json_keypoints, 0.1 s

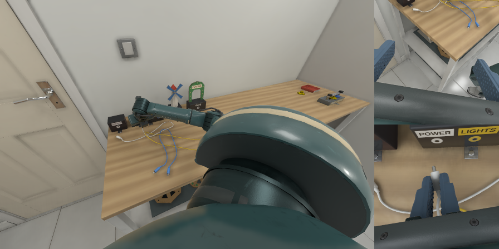R 593 -364 60, 54 -20 -82, -35 -94 0, 11. L 449 199 328, 18 -84 -52, -98 -14 -12, 110. Base. Head -55 39. Camera 78 -70 499, 44 -63 -63, -82 -57 0
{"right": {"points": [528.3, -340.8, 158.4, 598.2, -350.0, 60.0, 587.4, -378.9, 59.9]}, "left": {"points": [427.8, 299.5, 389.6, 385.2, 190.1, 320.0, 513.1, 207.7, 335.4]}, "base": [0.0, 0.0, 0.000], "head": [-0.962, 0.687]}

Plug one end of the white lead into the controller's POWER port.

{"right": {"points": [538.6, -338.0, 153.4, 603.9, -361.6, 55.0, 594.4, -379.2, 54.9]}, "base": [-0.1, 0.1, 0.000]}
